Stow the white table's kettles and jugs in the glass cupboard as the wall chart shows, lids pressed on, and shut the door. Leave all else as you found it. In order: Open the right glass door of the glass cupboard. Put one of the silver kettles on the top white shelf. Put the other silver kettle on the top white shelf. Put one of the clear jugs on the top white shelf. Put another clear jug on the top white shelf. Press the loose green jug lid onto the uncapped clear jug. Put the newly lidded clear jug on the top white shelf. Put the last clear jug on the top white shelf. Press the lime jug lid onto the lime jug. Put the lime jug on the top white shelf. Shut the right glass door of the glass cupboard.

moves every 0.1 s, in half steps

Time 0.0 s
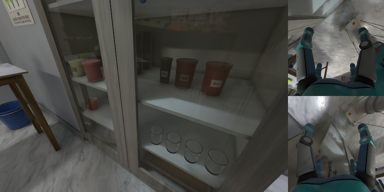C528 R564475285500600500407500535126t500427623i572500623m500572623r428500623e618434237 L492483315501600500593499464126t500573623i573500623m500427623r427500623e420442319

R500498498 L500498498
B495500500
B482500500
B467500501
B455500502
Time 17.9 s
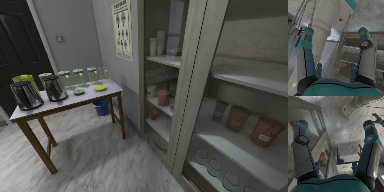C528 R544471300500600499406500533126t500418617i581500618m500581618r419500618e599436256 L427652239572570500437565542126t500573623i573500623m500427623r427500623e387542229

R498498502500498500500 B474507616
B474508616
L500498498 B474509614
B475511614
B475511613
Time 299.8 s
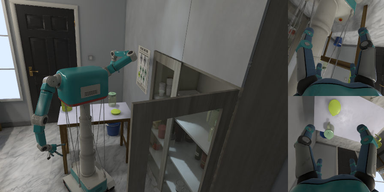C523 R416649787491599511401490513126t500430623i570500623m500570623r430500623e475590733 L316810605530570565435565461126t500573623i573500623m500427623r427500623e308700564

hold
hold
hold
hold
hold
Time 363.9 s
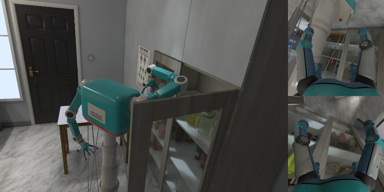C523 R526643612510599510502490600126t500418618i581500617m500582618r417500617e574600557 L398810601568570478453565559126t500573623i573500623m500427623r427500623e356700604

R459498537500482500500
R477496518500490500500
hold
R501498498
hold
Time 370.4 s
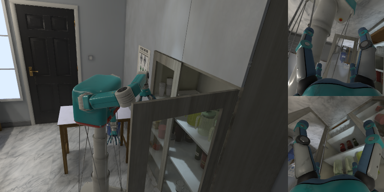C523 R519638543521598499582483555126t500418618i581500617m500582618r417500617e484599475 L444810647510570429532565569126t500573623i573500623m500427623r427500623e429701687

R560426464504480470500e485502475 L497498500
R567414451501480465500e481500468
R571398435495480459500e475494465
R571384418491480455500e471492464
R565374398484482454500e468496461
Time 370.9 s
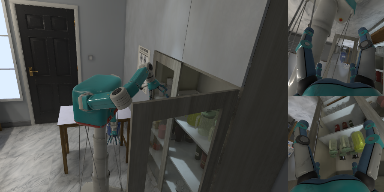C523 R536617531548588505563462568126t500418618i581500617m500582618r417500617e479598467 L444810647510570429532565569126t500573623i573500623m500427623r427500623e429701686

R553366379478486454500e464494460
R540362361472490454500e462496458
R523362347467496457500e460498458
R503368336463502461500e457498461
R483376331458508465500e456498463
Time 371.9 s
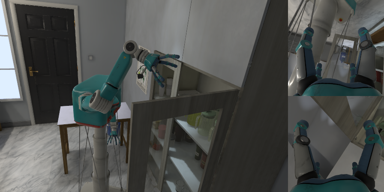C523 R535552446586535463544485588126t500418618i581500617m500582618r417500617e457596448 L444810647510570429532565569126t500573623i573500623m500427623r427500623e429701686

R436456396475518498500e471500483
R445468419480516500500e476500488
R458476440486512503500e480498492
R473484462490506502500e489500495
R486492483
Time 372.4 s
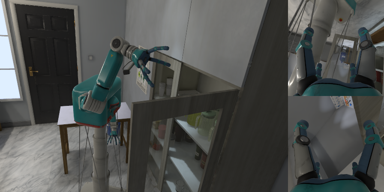C523 R523545426581528449554499584126t500418618i581500617m500582618r417500617e451596445 L444810647510570429532565569126t500573623i573500623m500427623r427500623e428701687

R496498496500502500500
hold
hold
hold
R512500476
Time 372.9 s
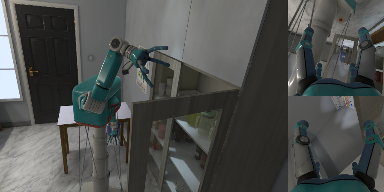C523 R522544425580528448555500584126t500418618i581500617m500582618r417500617e451596445 L444810647510570429532565569126t500573623i573500623m500427623r427500623e428701687

R526504450
R539510429
R545512416
R544512420499500499500
R537514433
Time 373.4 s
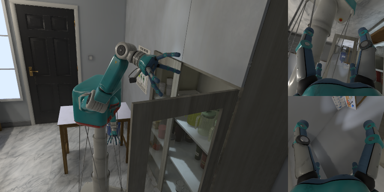C523 R532548407581528448555500584126t500418618i581500617m500582618r417500617e455595447 L444810647510570429532565569126t500573623i573500623m500427623r427500623e428701687

R525524454
R511532474
R501540490
R497540500499498501500
R493528513
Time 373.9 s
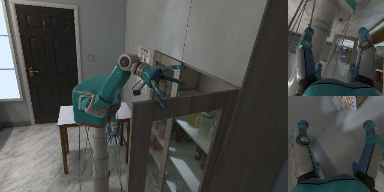C523 R536557400581527448554500584126t500418618i581500617m500582618r417500617e454602444 L444810647510570429532565569126t500573623i573500623m500427623r427500623e428701687

R488514524500496500500
R482506536500494500500
R478500540500494500500
R474500553500490500500i503500499
R470498560500488500500i504500498
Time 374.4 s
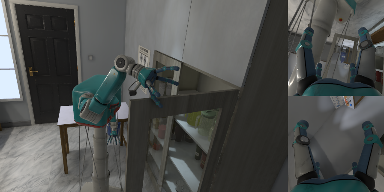C523 R532559408583527451551500586126t500418618i579500619m500582618r417500617e448607440 L444810647510570429532565569126t500573623i573500623m500427623r427500623e428701687

R470498563500488500500
R471498564500488500500i503500498
R471498570501486499500i501500499
R471498575500484497500
R472498581499484496500
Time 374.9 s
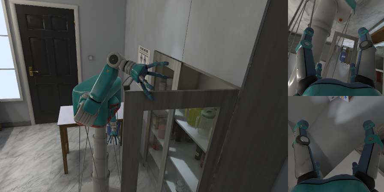C523 R524559425588526461540500592126t500418618i581500618m500582618r417500617e443609437 L444810647510570429532565569126t500573623i573500623m500427623r427500623e428701687

R472498584499482496500
R474498589499480496500i502500499
R477498592497480494500
R482498596498482493500
R486498598500482494500i502500500
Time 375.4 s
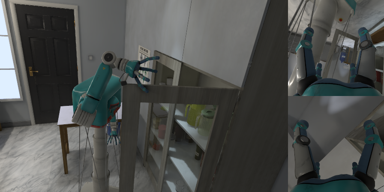C523 R517559452595520477523500597126t500418618i582500618m500582618r417500617e441610436 L444810647510570429532565569126t500573623i573500623m500427623r427500623e428701687

R489498601500482494500
R493496599500484494500
R497496600498484493500i499500500
R500498600498484493500i498500500
R504498599500482494500
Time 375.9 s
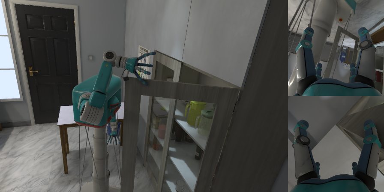C523 R516559479599515492508501600126t500418618i582500618m500582618r417500617e450608440 L444810647510570429532565569126t500573623i573500623m500427623r427500623e428701687

R509498597501480493500
R513496599501480493500
R518498599501482493500
R523498597500482492500
R525498597501482490500
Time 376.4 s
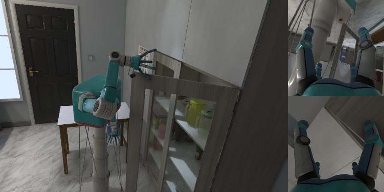C523 R520559503599509507493500600126t500418618i582500618m500582618r417500617e464605449 L444810647510570429532565569126t500573623i573500623m500427623r427500623e428701687

R531496594503482491500
R535498593503484491500
R540498591501486490500
R544498590501486490500i500500501
R549498587503486491500
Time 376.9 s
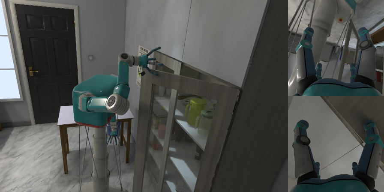C523 R529559528598501522478501598126t500418618i582500617m500582618r417500617e478604462 L444810647510570429532565569126t500573623i573500623m500427623r427500623e428701687

R554498583503488491500
R555498576503492491500
R553498569503492491500
R550498560503494491500i499500500
R547498552504494493500
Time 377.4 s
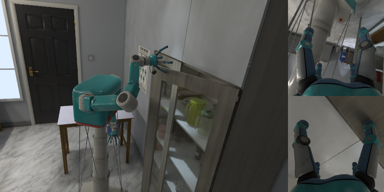C523 R545559551595493531469501595126t500418618i582500618m500582618r417500617e488606476 L444810647510570429532565569126t500573623i573500623m500427623r427500623e428701687

R545498546503496494500
R540500539503498494500
R524498524501498496500
hold
hold
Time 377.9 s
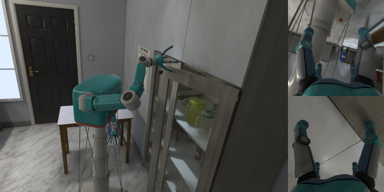C523 R553559559594488533467500594126t500418618i581500618m500582618r417500617e492608483 L444810647510570429532565569126t500573623i573500623m500427623r427500623e428701687

hold
hold
hold
hold
R513498513501500499500
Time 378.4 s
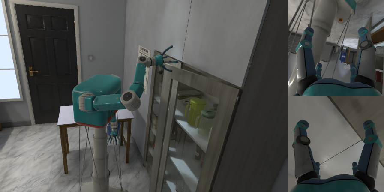C523 R553559559594488533467500594126t500418618i581500618m500582618r417500617e492608483 L444810647510570429532565569126t500573623i573500623m500427623r427500623e428701687

R527498524501498496500
R536498532
R536498529501498496500
R533498524
R531500522501500496500
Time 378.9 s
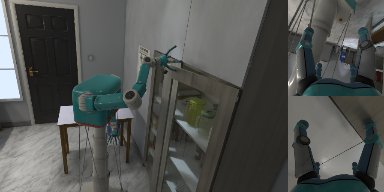C523 R561559565593485534465500594126t500418618i582500617m500582618r417500617e494608490 L444810647510570429532565569126t500573623i573500623m500427623r427500623e428701687

R534498525501500496500
R534498522
R531498519501498499500
R529498517
R527496515500500497500
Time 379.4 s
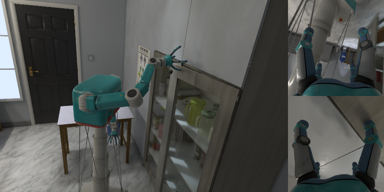C523 R571559571592483535465500594126t500418618i582500618m500582618r417500617e496609497 L444810647510570429532565569126t500573623i573500623m500427623r427500623e428701687

R527496515
R527498515
R526498514
R526496514
R524496512
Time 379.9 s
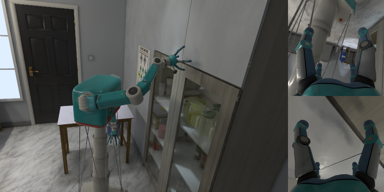C523 R578559575592482535465501594126t500418618i582500618m500582618r417500617e496607504 L444810647510570429532565569126t500573623i573500623m500427623r427500623e428701687

R514498508
R504498504
hold
hold
hold
hold
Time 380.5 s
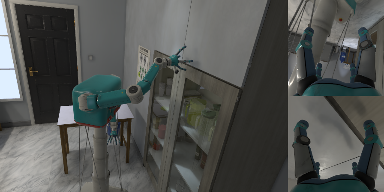C523 R580559576592482535465501594126t500418618i582500618m500582618r417500617e496607506 L444810647510570429532565569126t500573623i573500623m500427623r427500623e428701687

R479508490
R454518481
R436528471
R426532467
R425534469
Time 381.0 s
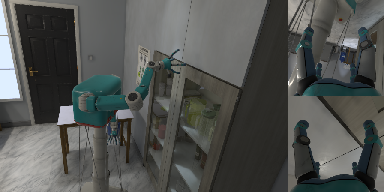C523 R566566570592482534465501594126t500418618i582500618m500582618r417500617e496613495 L444810647510570429532565569126t500573623i573500623m500427623r427500623e428701687

R429532473
R440524478
R457516484
R477508492
hold
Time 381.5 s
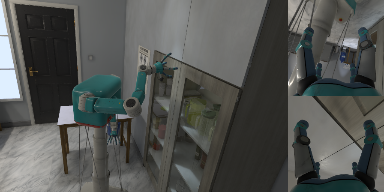C523 R555571565592482534465500594126t500418618i582500618m500582618r417500617e495619486 L444810647510570429532565569126t500573623i573500623m500427623r427500623e428701687

hold
hold
hold
hold
hold
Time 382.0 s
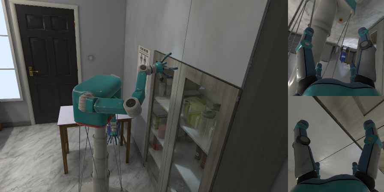C523 R555571565592482534465500594126t500418618i582500618m500582618r417500617e495619486 L444810647510570429532565569126t500573623i573500623m500427623r427500623e428701687

R497496500
hold
R497498500
hold
hold
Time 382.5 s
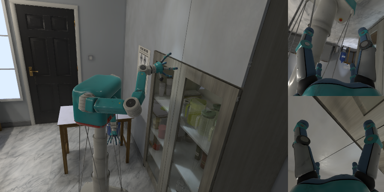C523 R555571565592482534465500594126t500418618i582500618m500582618r417500617e495619486 L444810647510570429532565569126t500573623i573500623m500427623r427500623e428701687

hold
hold
hold
hold
hold
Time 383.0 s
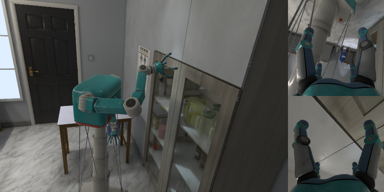C523 R555571565592482535465500594126t500418618i582500618m500582618r417500617e495619486 L444810647510570429532565569126t500573623i573500623m500427623r427500623e428701687

hold
hold
hold
hold
hold
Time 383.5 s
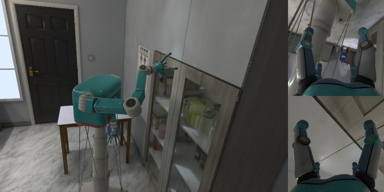C523 R555571565592482535465500594126t500418618i582500618m500582618r417500617e495619486 L444810647510570429532565569126t500573623i573500623m500427623r427500623e428701687

hold
hold
hold
hold
hold
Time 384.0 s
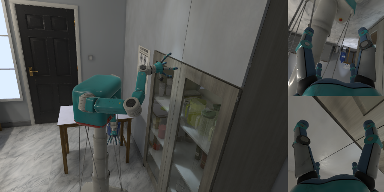C523 R555571565592482535465500594126t500418618i582500618m500582618r417500617e495619486 L444810647510570429532565569126t500573623i573500623m500427623r427500623e428701687

done
